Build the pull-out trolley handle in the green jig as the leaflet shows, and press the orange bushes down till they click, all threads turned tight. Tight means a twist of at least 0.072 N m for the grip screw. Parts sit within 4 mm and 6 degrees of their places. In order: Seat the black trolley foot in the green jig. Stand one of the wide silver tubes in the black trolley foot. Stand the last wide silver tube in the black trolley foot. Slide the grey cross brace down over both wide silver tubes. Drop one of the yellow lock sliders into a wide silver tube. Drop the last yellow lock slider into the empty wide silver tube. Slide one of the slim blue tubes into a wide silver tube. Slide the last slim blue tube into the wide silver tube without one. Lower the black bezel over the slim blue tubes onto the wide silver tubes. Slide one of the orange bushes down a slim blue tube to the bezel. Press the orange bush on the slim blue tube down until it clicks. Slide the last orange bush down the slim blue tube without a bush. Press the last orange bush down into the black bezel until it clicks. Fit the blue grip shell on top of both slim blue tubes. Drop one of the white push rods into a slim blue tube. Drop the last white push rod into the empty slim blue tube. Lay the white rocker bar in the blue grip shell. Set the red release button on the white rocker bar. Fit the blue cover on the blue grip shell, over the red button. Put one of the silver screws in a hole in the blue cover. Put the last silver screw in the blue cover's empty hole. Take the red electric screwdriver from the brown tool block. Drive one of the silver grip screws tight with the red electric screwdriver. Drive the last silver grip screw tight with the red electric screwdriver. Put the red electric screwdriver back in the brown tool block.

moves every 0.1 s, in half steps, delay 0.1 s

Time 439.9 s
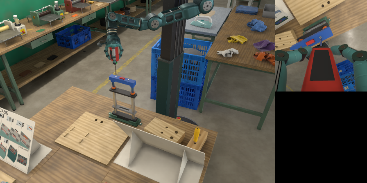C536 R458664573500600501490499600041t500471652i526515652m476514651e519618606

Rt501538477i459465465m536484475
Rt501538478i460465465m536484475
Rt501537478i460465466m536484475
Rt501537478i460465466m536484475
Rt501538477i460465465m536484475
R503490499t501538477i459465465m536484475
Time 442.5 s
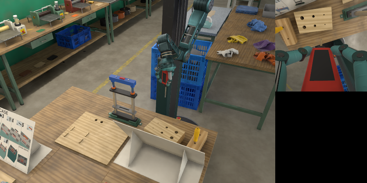C536 R539686536500600502475498597041t500471652i526515652m476514651e567668591

R584562466498492499500t501537478i460465466m536484475
R582566465498492499500t501537478i460465466m536484475
R580566464500492500500t501538478i460465465m536484475
R578566464500492500500t501538477i459465465m536484475
R578568464498492499500t501538478i460465465m536484475
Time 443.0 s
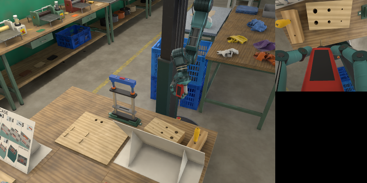C536 R560703527500600502468498595041t500471652i526515652m476514651e582674594

R577570461498492499500t501537478i460465466m536484475
R575570460498492499500t501537478i460465466m536484475
R574566460498494499500t501538478i460465465m536484475
R574566460498494499500t501538477i459465464m536484475
R567562459498494499500t501538478i460465465m536484475
